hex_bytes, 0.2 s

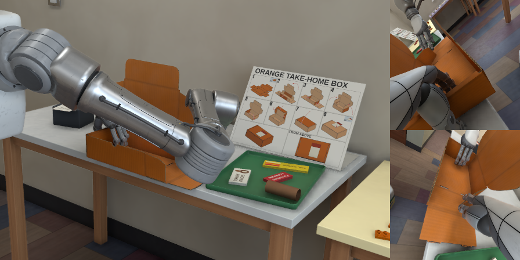R 37 598 1452, 8 99 -13, -54 15 83, 39, tips 30 105 101, 29 155 105, 5 166 110, -19 156 105. L -272 613 1687, -1 100 9, -83 -6 56, 66, tips 12 -10 134, 25 -94 135, 6 -91 136, -12 -92 132. Base. Camera 1394, 1 31 95, 100 -4 0

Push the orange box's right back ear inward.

90E8EA7F080381786D9EF80080080080080080080080080080080080080080080080080080059A8008008007FD80F803800800800800800800800800800
